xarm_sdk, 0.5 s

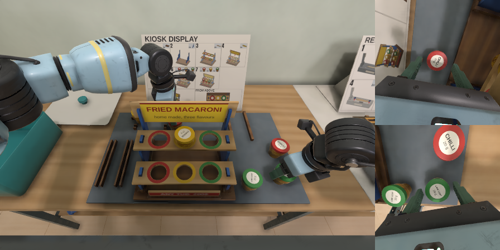R 379 -291 64, 17 4 -98, 25 -97 1, 74. L 586 49 96, 0 -17 -99, -100 0 0, 74. Base. Head 0 50. Camera 176 0 520, 64 0 -77, 0 -100 0
right.set_servo_cartesian([378.8, -291.4, 64.3, 179.5, -9.9, 14.8])
right.set_gripper_position(575)
left.set_servo_cartesian([585.6, 48.6, 96.2, -179.8, -9.9, -90.1])
left.set_gripper_position(571)
base.move(0.0, 0.0, 0.0)
head.move(0.0, 50.0)

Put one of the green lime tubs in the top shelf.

right.set_servo_cartesian([378.8, -291.4, 66.7, 179.5, -10.0, 14.8])
right.set_gripper_position(352)
left.set_servo_cartesian([585.6, 48.6, 96.1, -179.8, -9.9, -90.1])
